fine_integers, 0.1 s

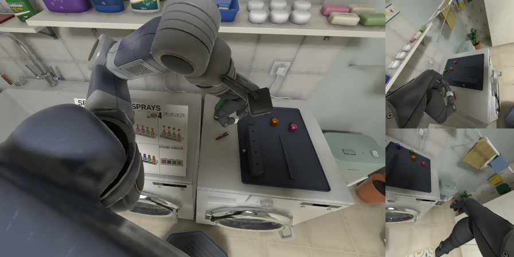R 347 -346 252, -1 1 -100, 100 0 -1, 96, tips 15 -12 123, 21 106 124, 4 106 125, -13 107 122, -28 104 102. L 353 123 380, 0 1 -100, -96 29 1, 2, tips 18 -34 106, 18 -57 108, 7 -45 63, -10 -43 56, -22 -42 51. Base. Head 39 52. Camera 98 37 675, 47 39 -79, 63 -78 -1
34697,-34596,25230,-22147,-22151,-25,9600,1499,-1206,12306,2110,10566,12423,397,10633,12532,-1253,10669,12162,-2814,10437,10222,35266,12332,37984,-18669,25253,137,191,1764,-3391,10619,1848,-5665,10820,667,-4499,6257,-983,-4314,5614,-2182,-4174,5119,0,0,0,6799,9061

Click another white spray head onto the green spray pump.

34193,-33779,25681,-22220,-22211,31,9600,1492,-1200,12307,2113,10562,12425,393,10631,12533,-1256,10666,12164,-2816,10434,10224,34697,13276,38038,-18678,25265,-22,0,1782,-4105,10298,2050,-4633,10198,668,-4501,6249,-994,-4338,5603,-2132,-4130,5149,-2423,3619,862,6806,9060
